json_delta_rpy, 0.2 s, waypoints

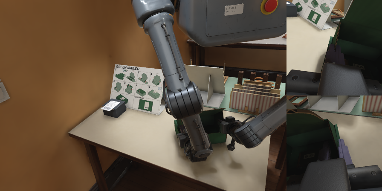R 179 -91 893, 93 -4 -38, -6 -100 -4, 22. L 181 115 890, 99 3 -13, 3 -100 5, 2. Base. Camera -652 327 1565, 88 -4 -48, -10 -99 -11

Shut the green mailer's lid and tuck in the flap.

{"right": {"position": {"x": -6.3, "y": -0.3, "z": 1.9}, "rotation": {"roll": 0.6, "pitch": -0.3, "yaw": 0.0}}, "left": {"position": {"x": 0.3, "y": -0.4, "z": 0.5}, "rotation": {"roll": 0.1, "pitch": -0.5, "yaw": 0.1}, "grip": 0.00}, "base": {"forward": 0.0, "left": 0.2, "turn_left": 0.0}}
